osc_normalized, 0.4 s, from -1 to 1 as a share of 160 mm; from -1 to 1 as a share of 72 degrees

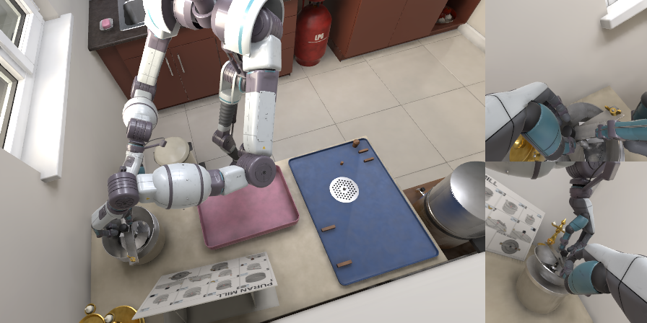R 675 11 160, 40 13 -91, 87 26 42, 0, tips 45 96 117, 40 136 149, 8 50 80. L 799 82 210, -1 1 -100, -85 52 1, 34, tips 21 -31 153, 30 -85 155, 6 -86 155. Base. Camera 752 675 1113, -37 -35 -86, -56 83 -9

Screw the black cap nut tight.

[0.000, 0.000, 0.000, 0.000, 0.000, 0.000, 1.00, 0.000, 0.000, 0.000, 0.000, 0.000, 0.000, 0.000, 0.000, 0.000, 0.020, -0.007, 0.003, -0.009, -0.007, 0.640, 0.43, 0.000, 0.000, 0.000, 0.000, 0.000, 0.000, 0.000, 0.000, 0.000, 0.000, 0.000, 0.000]
